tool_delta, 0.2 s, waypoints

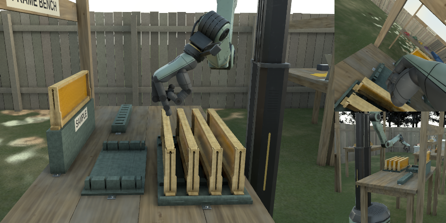R 6 209 806, 0 100 -1, -100 0 -4, 0, tips 27 53 96, 23 57 149, 8 53 89, -13 48 80. Base. Camera 440, 0 26 97, 100 0 0

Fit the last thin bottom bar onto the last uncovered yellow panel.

R500500497499500500517t496479545i500545505m499511537r499501528 B500500500
